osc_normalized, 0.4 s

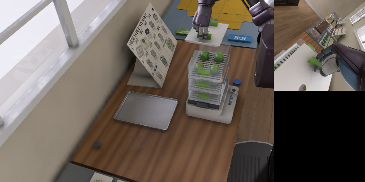R 339 35 375, 4 -4 -100, 11 99 -3, 11, tips 13 26 104, 20 50 105, 5 50 105, -8 35 47, -18 35 43. Base. Camera 234 1076 1057, 28 -68 -67, -95 -27 -13

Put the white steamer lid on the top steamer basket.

[-0.095, 0.370, -0.135, 0.007, -0.023, 0.000, 1.00, 0.000, 0.000, 0.000, 0.000, 0.000, 0.000, 0.000, 0.000, 0.000, 0.000, 0.000, 0.000, 0.000, 0.000, 0.000, 0.000, 0.000, 0.000]
